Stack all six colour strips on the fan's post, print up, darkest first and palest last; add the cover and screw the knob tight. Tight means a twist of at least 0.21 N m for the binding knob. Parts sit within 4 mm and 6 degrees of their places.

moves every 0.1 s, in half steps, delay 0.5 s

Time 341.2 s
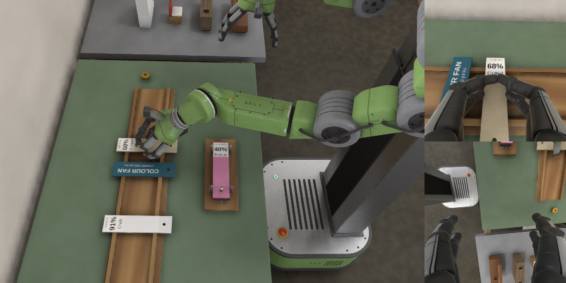C557 R531680455491599491400491503126t518426647i518574647m482574647r482426647e607650464 L458723395431572501501500600000t518511641i518496638m482473646r482527646e574663372

L540492480500538500500m500507498r500493498
L540500480500538500500m500508498
L540502480500538498500r500492498
L538500482502538498500m500509498
L540500482502540500500r500491498
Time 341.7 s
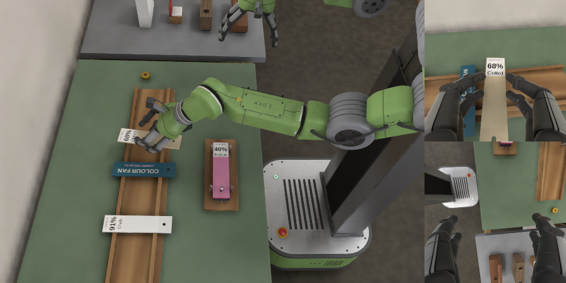C557 R531680455491599491400491503126t518426647i518574647m482574647r482426647e607650464 L463711393432572511516500599034t518525646i518475646m482472648r482528648e580661369

L540498482500540500500m500509497
L540500482500538500500m500510497r500490498
L538500482500538500500m500510497r500489497
L540502482500540498500m500511497
L537500484500540498500r500488497
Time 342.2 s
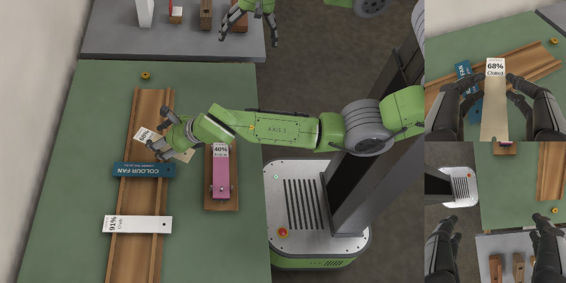C557 R531680455491599491400491503126t518426647i518574647m482574647r482426647e607650464 L472711389440572533548500588035t518525646i518475647m482472647r482528647e587662365

L537500484500540500500m500512497r500488497
L540500482500538500500
L540500482500538498500r500487497
L538500482500540498500m500513497
L539502484500540498500r500486496
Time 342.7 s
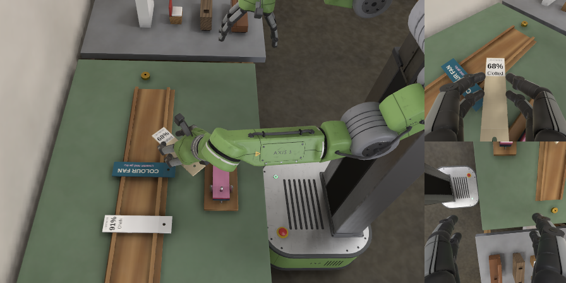C557 R531680455491599491400491503126t518426647i518574647m482574647r482426647e607650464 L484711384456572553577500563035t518525646i518475647m482472647r482528647e587662363

L539502484500538498500m500514496e474496487
L539502484500538498500r500485496e474496487
L538502482498540498500m500515496r500485496e472492487
L535502486498536498500r500484496e474492487
L526502490500526498500m500516496
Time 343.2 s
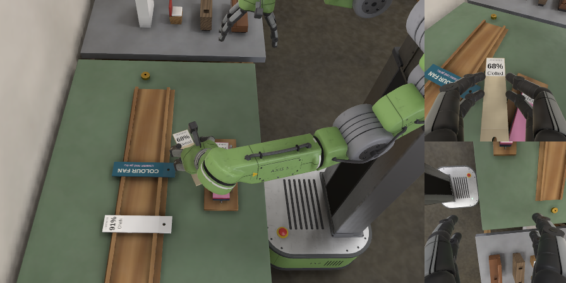C557 R531680455491599491400491503126t518426647i518574647m482574647r482426647e607650464 L494711380476572565594501533035t518525646i518475647m482472647r482528647e583660360

L517500495500518498500
L511498498r500483495
L506498499498504500500m500517495
Lr500482495
Lm500518495
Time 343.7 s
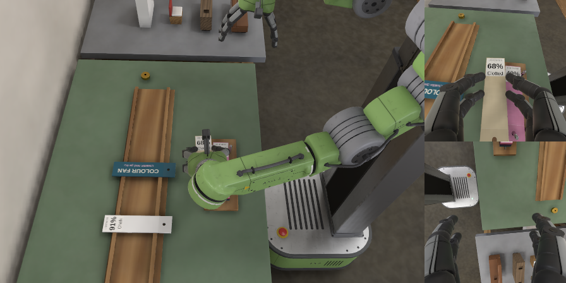C557 R531680455491599491400491503126t518426647i518574647m482574647r482426647e607650464 L502712376496572569600501505035t518525646i518475647m482473647r482527647e578659358

hold
Lm500519495r500481495
L512500502
L528500505r500480494
L539500507m500520495
L543500507m500520494
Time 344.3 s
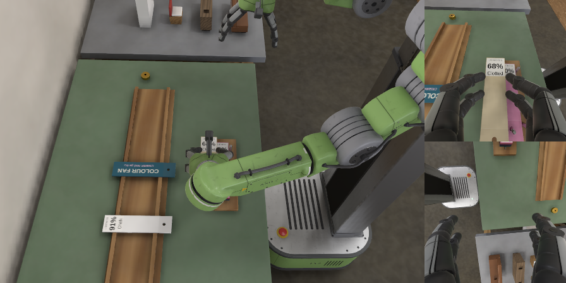C557 R531680455491599491400491503126t518426647i518574647m482574647r482426647e607650464 L504712376500572569600500499035t518525646i518475647m482473647r482527647e576659357

L535502506m500521494r500479494
L518506503
L504510501
L500512500m500522493r500478493
L500508500
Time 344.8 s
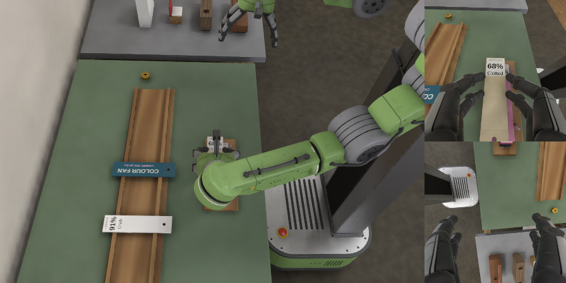C557 R531680455491599491400491503126t518426647i518574647m482574647r482426647e607650464 L509712377500572569600500499035t518525646i518475647m482473647r482527647e581659359

L502504502
L502502502m500523493r500477493
L502502498
L503502494
Lm500524492r500476492
